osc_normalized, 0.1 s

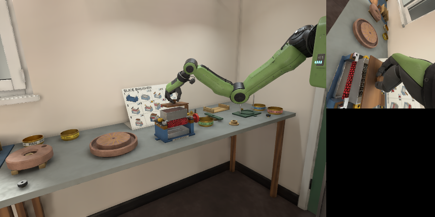R 613 -407 220, -10 -46 -88, 99 -7 -8, 15, tips 15 30 124, 24 58 125, 6 64 125, -10 43 56. Base. Camera 667 633 438, 1 -97 -25, -100 0 -5

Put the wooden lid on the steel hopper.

[0.010, -0.008, -0.016, -0.006, 0.011, 0.016, 1.00, 0.000, 0.000, 0.000, 0.000, 0.000, 0.000, 0.000, 0.000, 0.000, 0.000, 0.000, 0.000, 0.000, 0.000, 0.000]
